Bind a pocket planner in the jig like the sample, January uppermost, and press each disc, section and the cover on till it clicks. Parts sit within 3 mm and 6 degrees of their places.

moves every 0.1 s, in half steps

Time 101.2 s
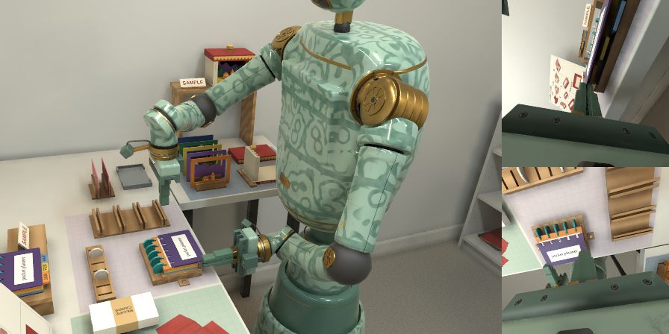C526 R459655503500600500460500592000e474618572 L485678477409502460502600500001e559643440

L500500500500502500515
hold
hold
hold
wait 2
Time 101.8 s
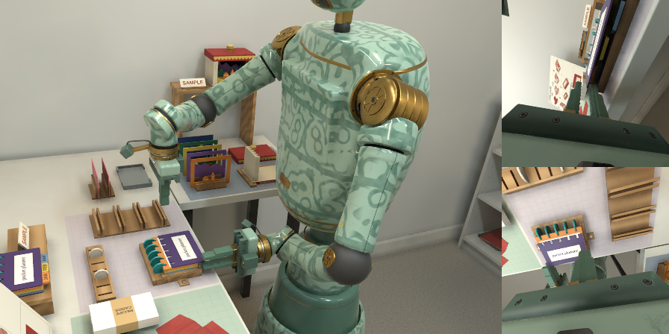C526 R459655503500600500460500592000e474618572 L485678477408502460502600500016e559643439

R519510493 L506500496
R541524487 L511500493
R561538482 L519498487
R574546479498500500500 L525494482500500500534
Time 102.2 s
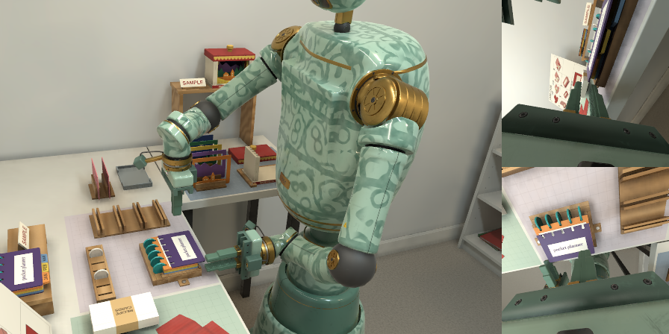C526 R469661500500600500460500592000e477622570 L488678474408502460502600500016e560642438

R580550476 L530486478500504500500
R578552475e547540481 L530476476500508502500
R557552482e545536487 L528468474500512504500
R535550488e537528493 L528466476500514504500
